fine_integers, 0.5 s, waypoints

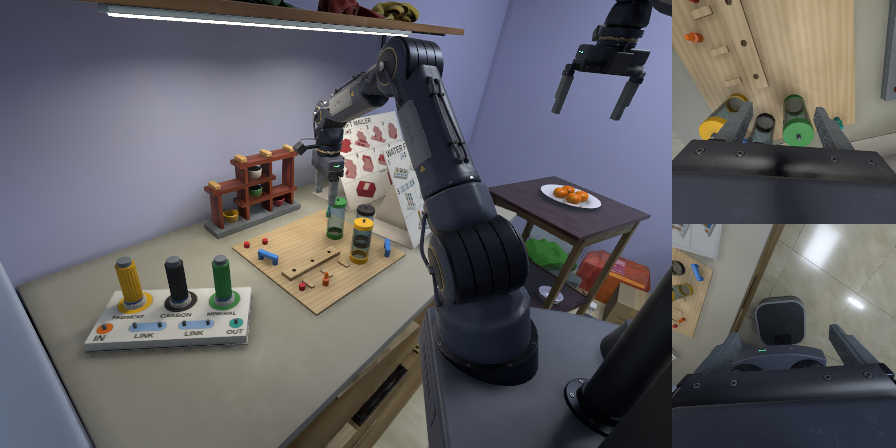R 441 -64 486, 0 0 -100, 0 -100 0, 110. L 512 487 176, -1 0 -100, 83 56 -1, 76. Base. Camera -374 374 603, 86 7 -50, 13 -99 8
44098,-6402,48557,31401,3,-25,11000,51221,48700,17634,-14734,-27667,60,7585,0,0,0

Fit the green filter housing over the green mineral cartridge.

44076,-6424,48562,31412,1,-16,11000,57163,45359,16824,-11849,-29127,55,7585,-2,-3,0
